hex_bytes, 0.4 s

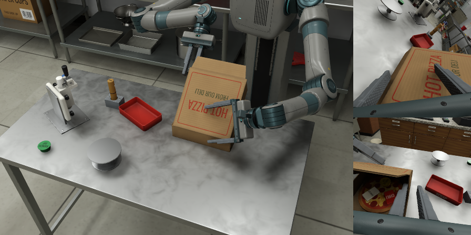R 7 860 1211, -31 57 -76, -93 1 38, 24. L 78 933 990, -74 51 44, -5 -69 72, 115. Base. Camera 1030, -3 67 74, 100 5 0

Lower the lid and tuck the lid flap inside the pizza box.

7B4856601B0A8456F4F6B80080780580F7FD80A19C800800800
